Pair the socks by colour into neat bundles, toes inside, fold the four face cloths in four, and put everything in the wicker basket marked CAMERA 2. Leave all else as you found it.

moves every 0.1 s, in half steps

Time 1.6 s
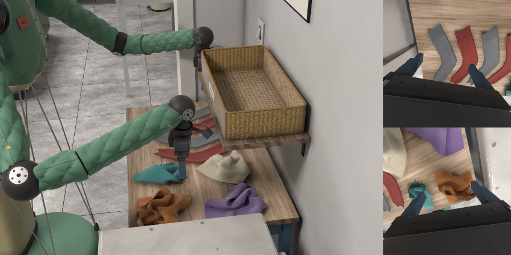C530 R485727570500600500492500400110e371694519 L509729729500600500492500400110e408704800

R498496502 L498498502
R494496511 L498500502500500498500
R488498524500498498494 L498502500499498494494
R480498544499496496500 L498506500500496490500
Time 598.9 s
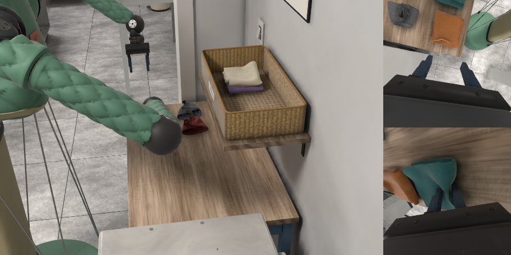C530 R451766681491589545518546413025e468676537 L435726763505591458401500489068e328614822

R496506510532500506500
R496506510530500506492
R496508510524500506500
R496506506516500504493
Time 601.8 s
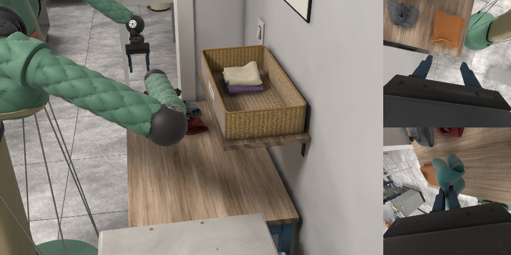C530 R456728679491583555515556419010e473659526 L435727764505591458401500489068e328614822

R522424464496504500500e512444476
R520422464
R522418462
R522418460500502500500
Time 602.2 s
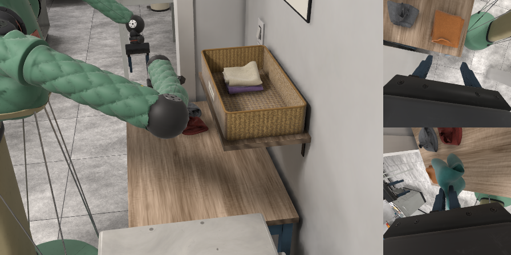C530 R461711671492583555513555418010e474648518 L435727764505591458401500489068e327614822

R522416456e498444462
R522414454500502500500e496442460
R522408452500502500500e492442458
R522410452500502502500e490444458
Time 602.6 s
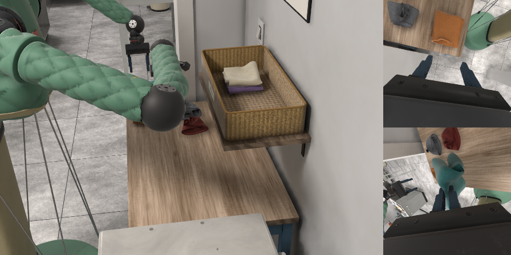C530 R466693662493583555512556418010e472636507 L435727764505591458401500489068e327614822

R524410454502502502500
R524410454
R522406456502502500500
R520404458504502500500e482454464
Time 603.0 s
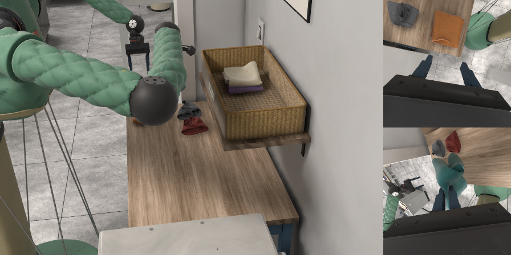C530 R472674653493582557511557419010e468625497 L435727764505591458401500489068e327614822

R520402458504502502500e480456462
R520400458504502502500e480462466
R522404458504502500500e480464468
R526408458506502500500e480468470 Le510510500
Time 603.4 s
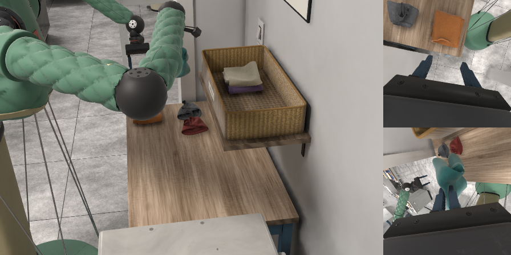C530 R477654644493580559510560420010e462616487 L435727764505591458401500489068e328614822

R528414460
R534420458504502502500
R544428458
R556432458
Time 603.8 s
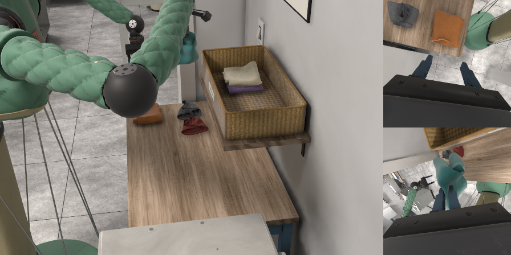C530 R486637636493579561509561422010e457610481 L435727764505591458401500489068e328614822

R566446460e498484500
R572464464500500500500
R578480468496500498500
R584488472494500498500
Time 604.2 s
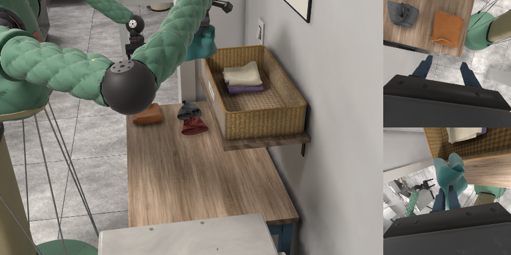C530 R502631629493580559509560420010e457608480 L435727764505591458401500489068e327614822

R588494474494502500500e524498530
R590496476494502500500e526490534
R588500478490502498500
R584504478488502498500
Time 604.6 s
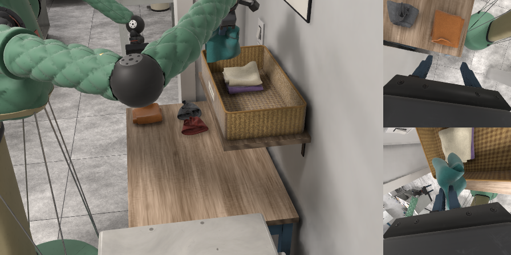C530 R522631624493583555509555417010e461606485 L435727764505591458401500489068e328614822

R582508482486502496500
R578518482486500496500
R566526484484500498500e534492552
R552532486484502498500
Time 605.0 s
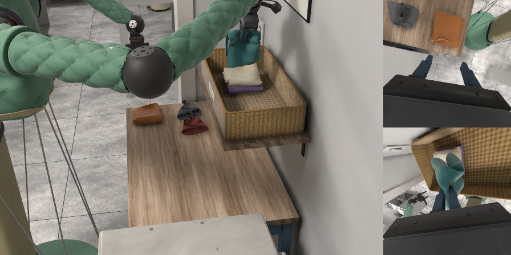C530 R538636621494589546510546412010e466605493 L435727764505591458401500489068e327614822

R534534490484502496500
R522540490482500496500
R514546492482500496500
R510552492482500498500
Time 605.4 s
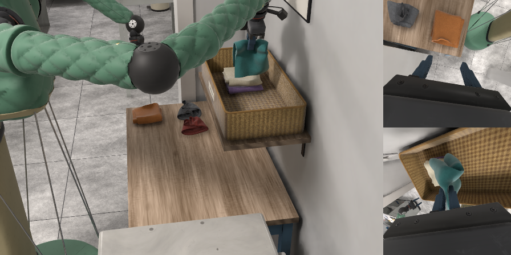C530 R543645620496594535510535407010e469605498 L435727764505591458401500489068e327614822

R506548494486500498500e516504528
R502534498490500498500
R500516498
R496504496
